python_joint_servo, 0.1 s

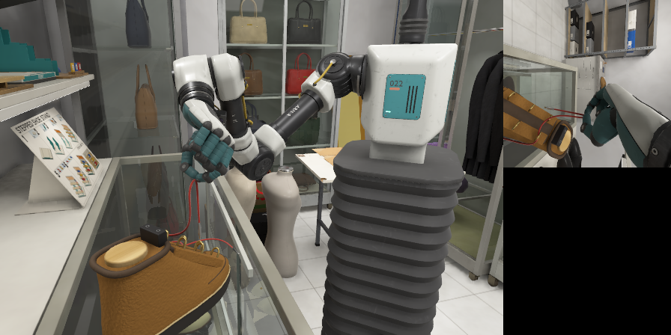R joints 39 30 109 60 -93 -69, 571 -285 255, 64 -11 -76, 16 99 -1, 0, tips 18 39 108, 19 51 109, 7 46 62, -10 43 56, -22 42 51. Torso joints 407. Base. Camera 998 20 446, -86 -41 -31, -43 90 0
arm.servo_j([0.675, 0.531, 1.906, 1.055, -1.630, -1.206])
arm.gripper.move(0.000)
arm.move_thumb(0.018, 0.039, 0.108)
arm.move_index(0.019, 0.051, 0.109)
arm.move_middle(0.007, 0.046, 0.062)
arm.move_ring(-0.010, 0.043, 0.056)
arm.move_little(-0.022, 0.042, 0.051)
torso.move(0.407)
base.move(0.000, 0.000, 0.000)

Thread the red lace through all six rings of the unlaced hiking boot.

arm.move_thumb(0.020, 0.054, 0.098)
arm.move_index(0.022, 0.039, 0.099)
arm.move_ring(-0.010, 0.043, 0.055)
arm.move_little(-0.021, 0.041, 0.050)
